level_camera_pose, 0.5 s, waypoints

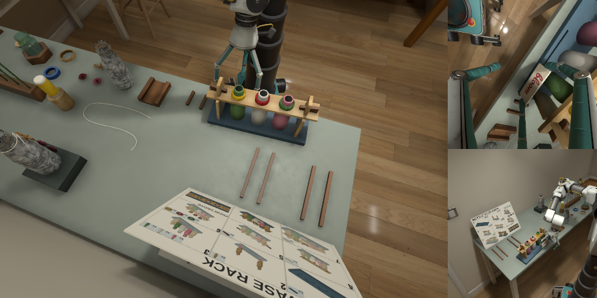R 34 608 511, -7 97 -22, -27 -23 -93, 112, tips 0 -62 199, 54 31 200, -54 31 199. Base. Camera 656, -2 91 41, 100 2 0
R508652378493597478473477407112t500500500i500500500m500500500 B500500500

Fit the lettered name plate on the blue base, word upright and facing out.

R526652371488597480471477407097i488498500m511498500
